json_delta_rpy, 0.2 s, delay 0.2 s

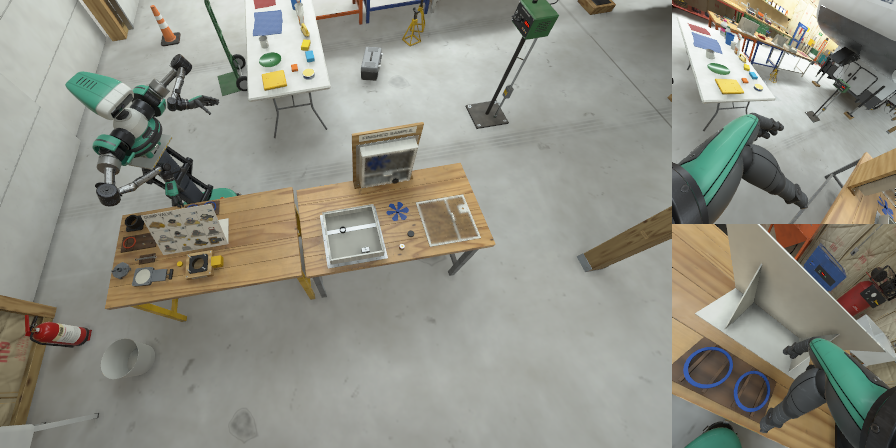R 310 -275 169, -1 1 -100, 38 -93 -1, 96, tips 15 -12 123, 24 104 125, 6 107 126, -10 40 66, -21 39 59. L 458 219 484, 89 0 -46, 5 -99 10, 96, tips 15 12 123, 21 -106 124, 4 -106 125, -13 -107 122, -28 -104 102. Base. Camera 1607 -1000 1757, -16 42 -89, 97 23 -7

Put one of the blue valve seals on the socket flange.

{"right": {"position": {"x": -1.0, "y": -2.9, "z": -40.0}, "rotation": {"roll": -0.1, "pitch": -0.2, "yaw": 0.1}}}
